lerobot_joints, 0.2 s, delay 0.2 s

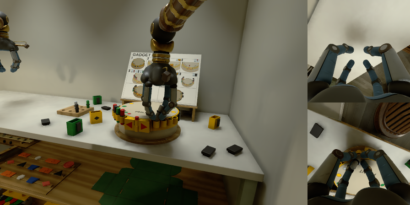R joints 98 67 -123 116 54 -74 -35, 410 -469 119, -2 2 -100, 41 91 1, 22, tips 0 -21 178, 21 0 178, 0 21 179, -20 0 178. L joints 12 27 20 90 -10 -115 56, 642 517 216, 0 0 -100, 0 -100 0, 50, tips 0 35 179, 34 0 178, 0 -35 179, -35 0 179. Torso joints 612. Base. Camera -139 -578 303, 95 21 -25, 23 -97 4
{"right_j1.pos": 97.8, "right_j2.pos": 67.0, "right_j3.pos": -123.5, "right_j4.pos": 116.4, "right_j5.pos": 54.4, "right_j6.pos": -73.9, "right_j7.pos": -34.8, "right_grip.pos": 11, "right_thumb_x.pos": 0.0, "right_thumb_y.pos": -20.8, "right_thumb_z.pos": 178.3, "right_index_x.pos": 21.2, "right_index_y.pos": 0.1, "right_index_z.pos": 177.9, "right_middle_x.pos": 0.2, "right_middle_y.pos": 21.1, "right_middle_z.pos": 178.8, "right_ring_x.pos": -19.6, "right_ring_y.pos": -0.3, "right_ring_z.pos": 178.0, "left_j1.pos": 12.2, "left_j2.pos": 27.2, "left_j3.pos": 19.8, "left_j4.pos": 90.1, "left_j5.pos": -9.8, "left_j6.pos": -115.4, "left_j7.pos": 55.8, "left_grip.pos": 25, "left_thumb_x.pos": 0.0, "left_thumb_y.pos": 34.6, "left_thumb_z.pos": 178.9, "left_index_x.pos": 34.4, "left_index_y.pos": 0.0, "left_index_z.pos": 178.3, "left_middle_x.pos": 0.0, "left_middle_y.pos": -34.6, "left_middle_z.pos": 178.7, "left_ring_x.pos": -34.8, "left_ring_y.pos": 0.0, "left_ring_z.pos": 178.7, "t1.pos": 612.4, "forward.pos": 0.0, "left.pos": 0.0, "turn_left.pos": 0.0}

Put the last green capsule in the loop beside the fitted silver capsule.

{"right_j1.pos": 97.9, "right_j2.pos": 67.0, "right_j3.pos": -123.5, "right_j4.pos": 116.4, "right_j5.pos": 54.4, "right_j6.pos": -73.8, "right_j7.pos": -34.8, "right_grip.pos": 13, "right_thumb_x.pos": 0.0, "right_thumb_y.pos": -21.6, "right_thumb_z.pos": 178.1, "right_index_x.pos": 21.7, "right_index_y.pos": -0.3, "right_index_z.pos": 178.5, "right_middle_x.pos": 0.3, "right_middle_y.pos": 22.7, "right_middle_z.pos": 179.0, "right_ring_x.pos": -21.9, "right_ring_y.pos": -0.3, "right_ring_z.pos": 179.1, "left_j1.pos": 12.2, "left_j2.pos": 27.1, "left_j3.pos": 19.8, "left_j4.pos": 90.0, "left_j5.pos": -9.8, "left_j6.pos": -115.4, "left_j7.pos": 55.8, "left_grip.pos": 26, "left_thumb_x.pos": 0.0, "left_thumb_y.pos": 34.6, "left_thumb_z.pos": 178.9, "left_index_x.pos": 34.7, "left_index_y.pos": 0.0, "left_index_z.pos": 178.5, "left_middle_x.pos": 0.0, "left_middle_y.pos": -34.9, "left_middle_z.pos": 178.4, "left_ring_x.pos": -35.1, "left_ring_y.pos": 0.0, "left_ring_z.pos": 178.5, "t1.pos": 612.9, "forward.pos": -0.2, "left.pos": 0.0, "turn_left.pos": 0.0}
